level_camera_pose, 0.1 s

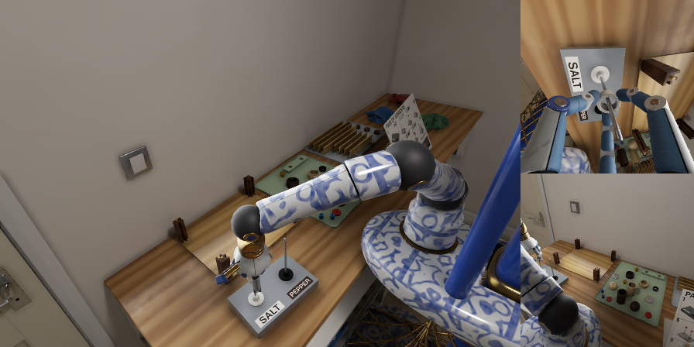R -59 671 503, -4 97 22, -18 -22 96, 28, tips 0 -20 146, 21 12 146, -19 11 146. Base. Camera 812, -3 56 83, 100 6 0
R485668376496597522482478596028t500500500i500500500m500500500 B500500500

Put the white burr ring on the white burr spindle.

R485675376493593537483462591014t500513494i483491492m516491491
